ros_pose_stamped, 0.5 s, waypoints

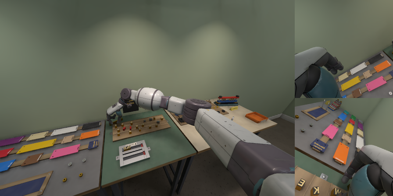R 840 -1 66, 0 5 -100, 13 99 5, 13, tips 21 35 153, 23 81 155, 8 54 93. L 560 378 478, 0 0 -100, -100 0 0, 119, tips 22 14 152, 30 -130 154, 6 -130 154. Camera 211 -32 597, 82 -31 -48, -35 -94 0
right_pose: {position: {x: 0.8404, y: -0.0010, z: 0.0658}, orientation: {x: -0.066, y: -0.998, z: -0.023, w: 0.002}}
right_gripper: {position: 0.0125}
right_thumb: {thumb_x: 0.0213, thumb_y: 0.0349, thumb_z: 0.1530}
right_index: {index_x: 0.0233, index_y: 0.0814, index_z: 0.1549}
right_middle: {middle_x: 0.0084, middle_y: 0.0543, middle_z: 0.0929}
left_pose: {position: {x: 0.5605, y: 0.3783, z: 0.4778}, orientation: {x: -0.707, y: 0.707, z: 0.002, w: 0.000}}
left_gripper: {position: 0.1190}
left_thumb: {thumb_x: 0.0215, thumb_y: 0.0136, thumb_z: 0.1519}
left_index: {index_x: 0.0299, index_y: -0.1296, index_z: 0.1536}
left_middle: {middle_x: 0.0058, middle_y: -0.1302, middle_z: 0.1545}

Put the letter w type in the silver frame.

right_pose: {position: {x: 0.8396, y: -0.0013, z: 0.0384}, orientation: {x: -0.071, y: -0.997, z: -0.022, w: 0.002}}
right_gripper: {position: 0.0126}
right_thumb: {thumb_x: 0.0213, thumb_y: 0.0350, thumb_z: 0.1530}
right_index: {index_x: 0.0229, index_y: 0.0821, index_z: 0.1544}
right_middle: {middle_x: 0.0089, middle_y: 0.0544, middle_z: 0.0922}
left_pose: {position: {x: 0.5604, y: 0.3785, z: 0.4776}, orientation: {x: -0.707, y: 0.707, z: 0.002, w: 0.000}}
